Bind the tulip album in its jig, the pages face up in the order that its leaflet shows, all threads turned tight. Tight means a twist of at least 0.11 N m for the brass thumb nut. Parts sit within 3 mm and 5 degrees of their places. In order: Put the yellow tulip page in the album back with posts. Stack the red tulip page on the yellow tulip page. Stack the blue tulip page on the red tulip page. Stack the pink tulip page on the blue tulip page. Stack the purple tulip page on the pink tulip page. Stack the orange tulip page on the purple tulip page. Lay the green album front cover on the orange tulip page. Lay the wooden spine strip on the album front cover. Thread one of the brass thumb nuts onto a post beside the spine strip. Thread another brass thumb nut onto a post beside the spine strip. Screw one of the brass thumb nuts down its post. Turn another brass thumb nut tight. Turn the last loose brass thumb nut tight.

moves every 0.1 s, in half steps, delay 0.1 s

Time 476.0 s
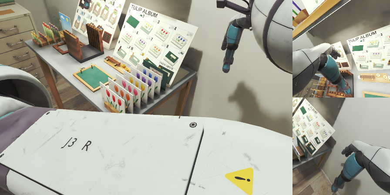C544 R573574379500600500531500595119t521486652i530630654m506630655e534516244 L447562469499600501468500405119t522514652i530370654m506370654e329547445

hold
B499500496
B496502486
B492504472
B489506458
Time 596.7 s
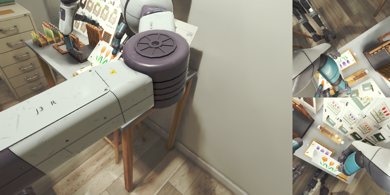C544 R474598418449568447545574550000t521548653i534567654m509566654e508547319 L441589432544576547553436555119t522514652i530371654m506370654e331545449

R484504513
R497500503
R502500499
hold
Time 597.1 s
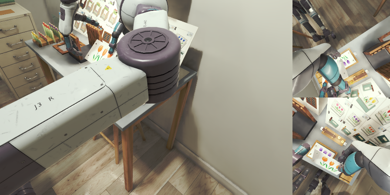C544 R472598420449568447546573550000t521548653i534567654m509566654e506548321 L441589432544577547553436555119t522514652i530371654m506370654e331545449

hold
hold
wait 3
R500500500498500501500
hold
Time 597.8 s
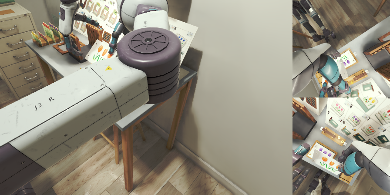C544 R472598419449568447545574550000t521548653i534567654m509566654e506548321 L441589432544577547553436555119t522514652i530371654m506370654e331545449

hold
hold
Rt501514495i498492497m500494497
hold
hold
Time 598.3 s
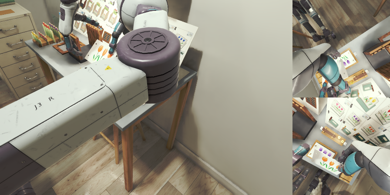C544 R472598419449567447545574550000t521548653i534566654m509567654e506548321 L441589432544577547553436555119t522514652i530371654m506370654e331545449

hold
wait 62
L507516491
L515532478498498501500
L518538477499498503500e526504504
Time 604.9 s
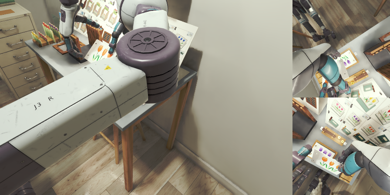C544 R471598420449568447545574550000t521548653i534566654m509567654e506548321 L442593430544577547553436556119t522514652i530371654m506370654e333546449

L518536486499498503500e527500502
L515532496
L513526505
L511520511
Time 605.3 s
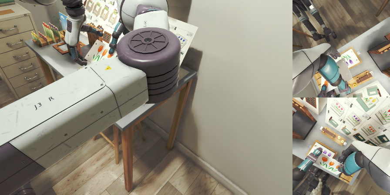C544 R472598419449567447545574550000t521548653i534566654m509567654e506548321 L446600428542578547553437556119t522514652i530371654m506370654e337547450

L509518511
L505510507
hold
hold
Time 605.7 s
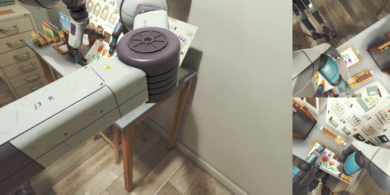C544 R472598420449567447545574550000t521548653i534566654m509567654e506548321 L447602430542578547553437556119t522514652i530371654m506370654e338548450

L500500500t500490502i500504501m500504500
Lt500487502i500507501m500507500
Lt500490501i500509500m500510500
Lt499494500i500501499m500510500
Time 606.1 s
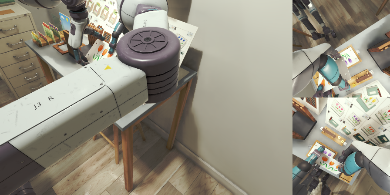C544 R472598420449567447545574550000t521548653i534566654m509567654e506548321 L447602430542578547553437556105t522503653i530379656m506377654e338548450

Lt499500500i500494498m500504500
Lt500495501i500495500m500498500
Lt500490501i500501501m500500501
Lt500487501i500507502m500502500
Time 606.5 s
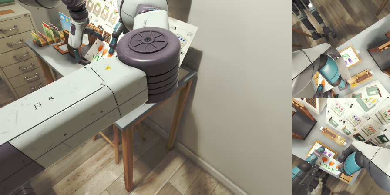C544 R472598420449567447545574550000t521548653i534566654m510567654e506548321 L447602430542578547553437556104t522500654i530375655m506377655e338548450

Lt500491501m500505500
Lt500490501i500506502m500507500
hold
hold
Rt501507498i499496499m499497499
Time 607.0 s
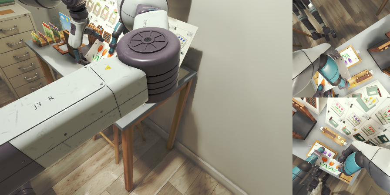C544 R472598420449567447545574550000t521548653i534567655m509567654e506548321 L447602430542578547553437556101t522499654i530377656m505379655e338548450

Rt500501500i500499500m500499500
Rt500499500i500501500m500501500
hold
Rt500500499i500501499m500501499
Rt500499500i500501500m500502500
Rt500495500i500506500m500506500
Rt500493500i500507500m500507500
Rt500495500
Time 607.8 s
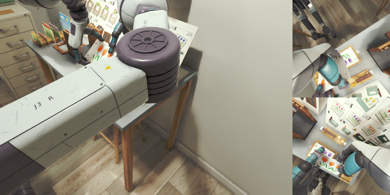C544 R472598420449567447545574550008t521543653i534571654m509572654e506548321 L447602430542578547553437556101t522499654i530377656m505379655e338548450

hold
Rt500501500 L492506497
Ri499500500 L476518491
R510498493 L464530492497500503500
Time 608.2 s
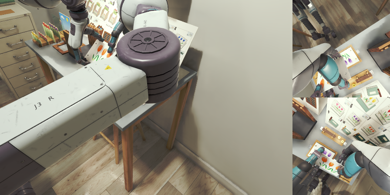C544 R472598419449567447545574550015t521540653i534575654m509576654e506548321 L446603429542578547553437556101t522499654i530377656m505379655e336549450

R524496481 L462534499491500508500
R543496473503500497500 L474532505484500513500e491508499
R555496470507500495500 L486528513478500520500
R563496475511500489500 L494522518477500523500
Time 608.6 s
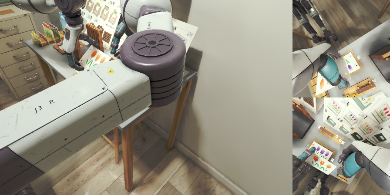C544 R478598415450569448547572551014t521541653i533575654m509576654e511547314 L439610429537584540558446561101t522499654i530377656m505379655e334552450

R567500484518500481500 L496524521477500523500
R564500492523500477500e528482444 L494524522477500523500
R563502495527500476500e528482442 L494522522477500523500
R563502495527500476500 L496522521476500521500
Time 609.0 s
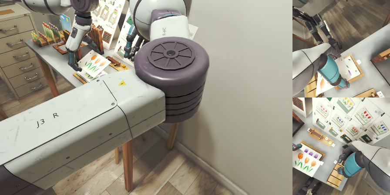C544 R493598413460582459555557560014t521541653i533575654m509576654e517544303 L437616433521595523565469569101t522499654i530377656m505379655e340554451

R565502494527500476500 L496524521476500521500e536512502
R565504494527500476500 L495524519479502522500e538510501
R563506495526500474500 L494526518481502521500e533512501
R563504495528500473500 L497528514485500515500e529514501
